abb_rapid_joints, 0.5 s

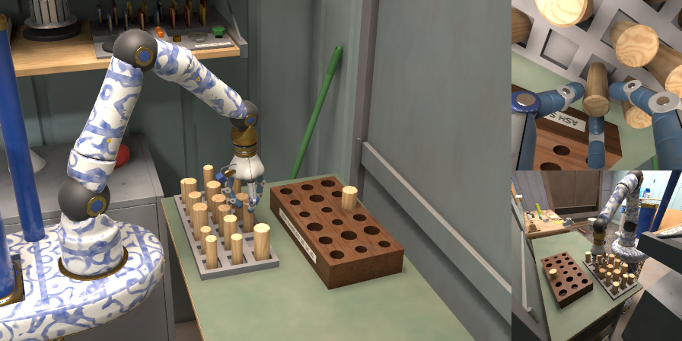R joints -22 23 -12 112 5 44 -79, 476 80 95, 3 -1 -100, 8 100 -1, 31, tips 0 -23 146, 20 11 147, -21 12 147. Torso joints 590. Base. Camera -35 -1300 989, 32 82 -48, 93 -36 0
MoveAbsJ [-21.6,22.7,-11.9,112.5,5.0,43.9,-78.5], vmax, fine, tool0;
g_MoveTo 30.7;
Set_thumb [0.0,-23.4,146.4];
Set_index [19.9,11.4,146.8];
Set_middle [-20.6,11.8,146.6];
Set_torso [590.4];
Set_base [0.0,0.0,0.0];

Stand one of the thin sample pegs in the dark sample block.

MoveAbsJ [-21.5,23.3,-11.8,112.9,5.2,42.7,-78.7], vmax, fine, tool0;
g_MoveTo 9.5;
Set_thumb [0.0,-17.4,144.8];
Set_index [11.8,6.4,144.0];
Set_middle [-12.8,7.3,144.1];
